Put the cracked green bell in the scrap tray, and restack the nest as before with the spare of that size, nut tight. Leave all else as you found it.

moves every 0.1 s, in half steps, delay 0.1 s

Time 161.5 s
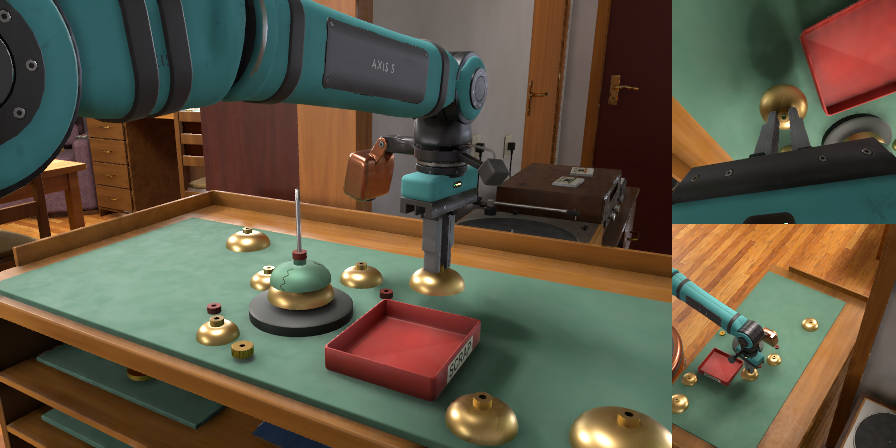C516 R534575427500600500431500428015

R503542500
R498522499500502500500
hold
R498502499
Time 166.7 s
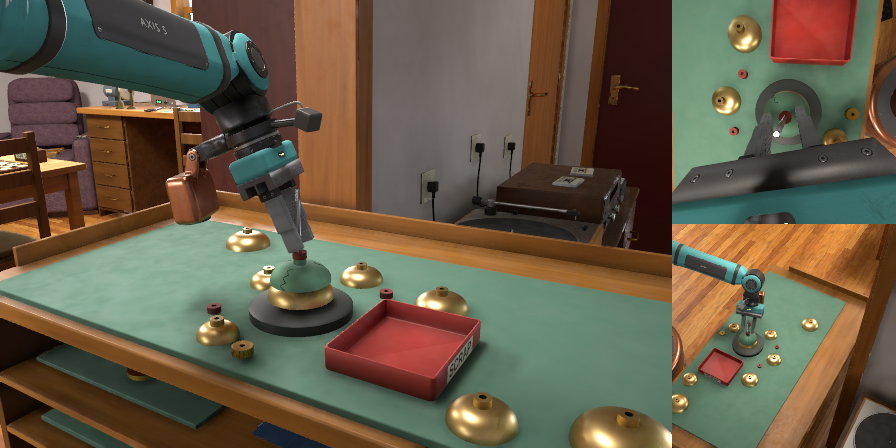C516 R489564426537592489473499404032

hold
R498500499
hold
hold
R500498497501500498468
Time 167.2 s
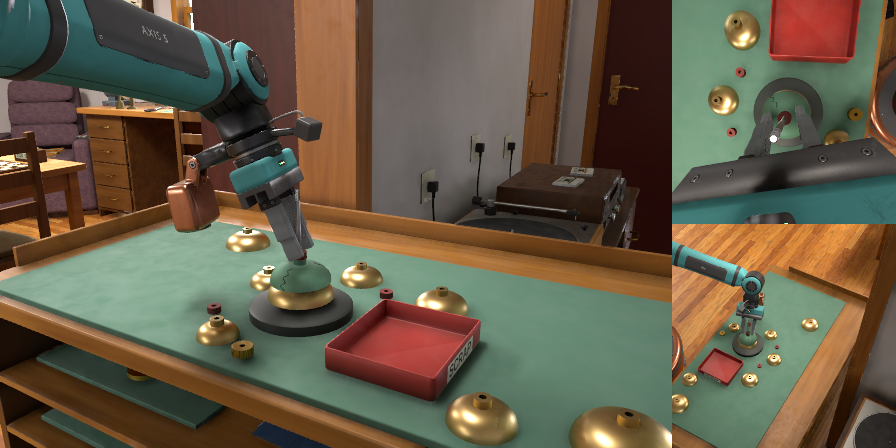C516 R489565426537592489474500404032

hold
hold
hold
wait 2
R500474497
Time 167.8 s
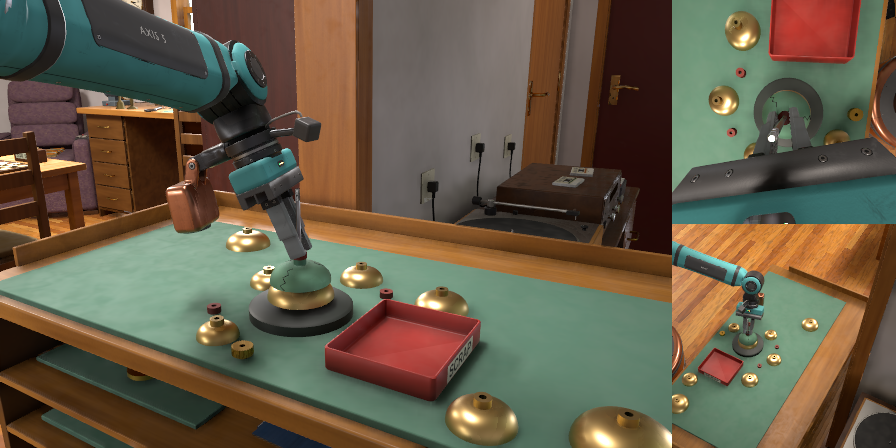C516 R489565426538592490474500404017

R500448497
R500412497
R500390497
R501380498
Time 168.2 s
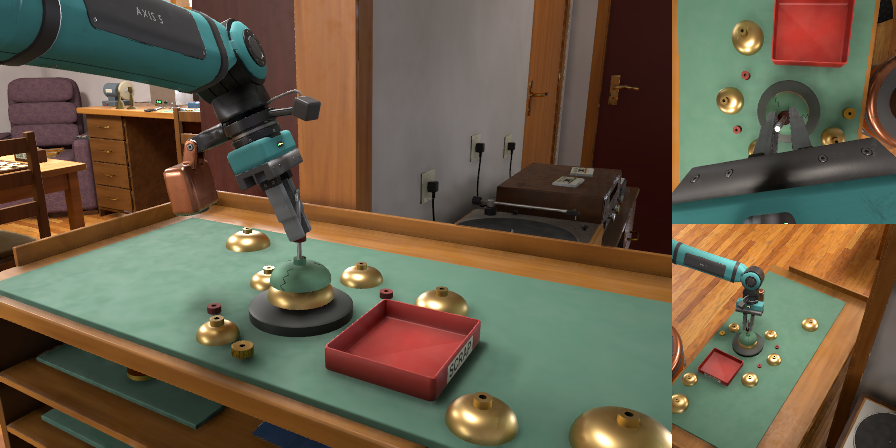C516 R489557425538592490474500404017

R501386496
R499410479500496500500
R497444456500494500500
R496492425500490500500
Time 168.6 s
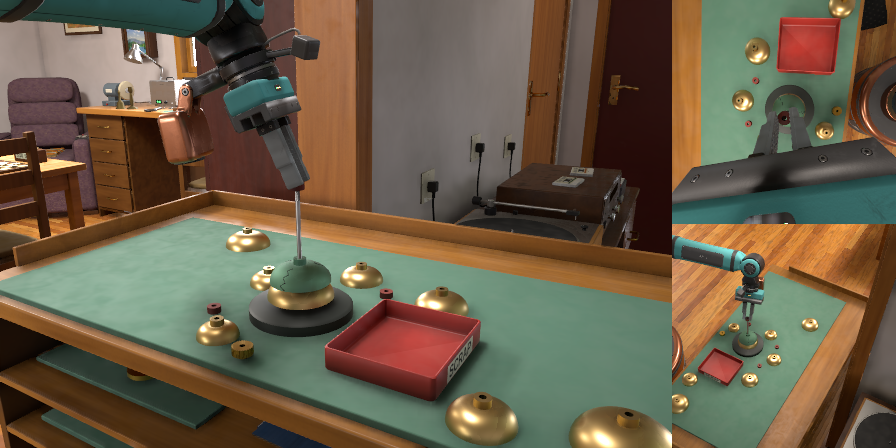C516 R489539424538592491475500403017

R494536403500486500500
R496576394500482500500
R495600393500480500500
R494616403500480500500
